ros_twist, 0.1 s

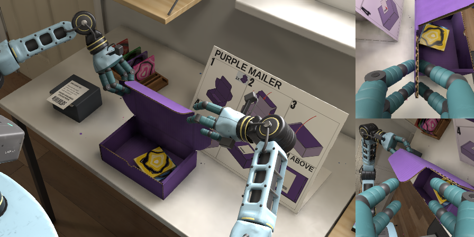R 539 -165 249, 5 91 -41, 46 -39 -80, 42, tips 18 -29 131, 19 29 131, -19 29 131, -19 -29 131. L 575 133 159, 1 -64 -77, -100 -2 0, 0, tips 19 8 130, 19 -5 130, -19 -5 130, -19 8 130. Base. Camera -134 -631 1061, 55 45 -70, 63 -78 0

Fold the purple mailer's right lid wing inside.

right_twist: {linear: {x: 0.056, y: -0.047, z: -0.026}, angular: {x: -0.51, y: -1.03, z: 0.86}}
right_gripper: {position: 0.042}
right_thumb: {thumb_x: 0.000, thumb_y: 0.000, thumb_z: 0.000}
right_index: {index_x: 0.000, index_y: 0.000, index_z: 0.000}
right_middle: {middle_x: 0.000, middle_y: 0.000, middle_z: 0.000}
right_ring: {ring_x: 0.000, ring_y: 0.000, ring_z: 0.000}
left_twist: {linear: {x: 0.000, y: 0.000, z: 0.000}, angular: {x: 0.00, y: 0.00, z: 0.00}}
left_gripper: {position: 0.000}
left_thumb: {thumb_x: 0.000, thumb_y: 0.000, thumb_z: 0.000}
left_index: {index_x: 0.000, index_y: 0.000, index_z: 0.000}
left_middle: {middle_x: 0.000, middle_y: 0.000, middle_z: 0.000}
left_ring: {ring_x: 0.000, ring_y: -0.001, ring_z: -0.013}
cmd_vel: {linear: {x: 0.000, y: 0.000}, angular: {z: 0.00}}
